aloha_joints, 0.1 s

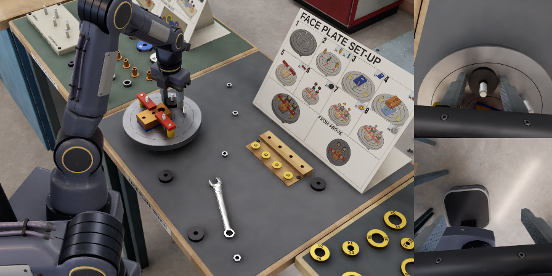R joints -5 8 16 86 -21 94 21, 398 -198 310, 0 0 -100, 0 -100 0, 110. L joints 29 9 -54 107 5 48 -8, 130 571 68, 0 0 -100, 97 -24 0, 47. Torso joints 507. Base. Camera 650 -456 1046, -26 66 -70, 93 36 -1
[0.506, 0.155, -0.936, 1.869, 0.095, 0.833, -0.133, 0.43, -0.089, 0.141, 0.285, 1.494, -0.365, 1.641, 0.373, 1.00, 0.507, 0.000, 0.000, 0.000]

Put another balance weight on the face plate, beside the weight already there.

[0.472, 0.117, -0.945, 1.858, 0.046, 0.867, -0.088, 0.49, -0.089, 0.141, 0.284, 1.495, -0.364, 1.640, 0.372, 1.00, 0.507, 0.000, 0.000, -0.001]
